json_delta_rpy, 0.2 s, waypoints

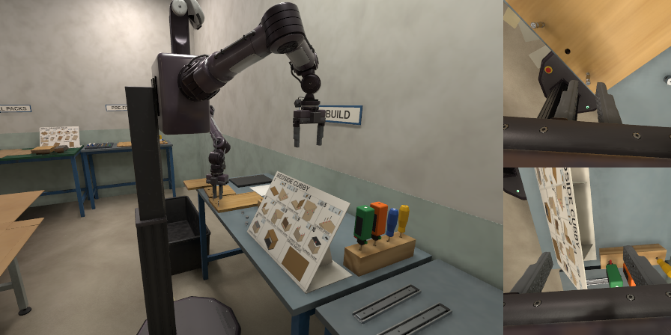R 445 -291 412, 0 0 -100, 100 0 0, 90. L 233 182 76, 0 0 -100, 70 -71 0, 22. Base. Camera -139 -1062 556, 40 88 -24, 91 -42 0

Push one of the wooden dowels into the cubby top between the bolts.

{"right": {"position": {"x": -0.2, "y": 0.4, "z": 0.1}, "rotation": {"roll": 0.2, "pitch": -0.1, "yaw": 0.4}}, "left": {"position": {"x": -0.2, "y": 0.1, "z": 0.7}, "rotation": {"roll": -0.1, "pitch": 0.1, "yaw": 0.3}}, "base": {"forward": 0.0, "left": -0.1, "turn_left": 0.0}}
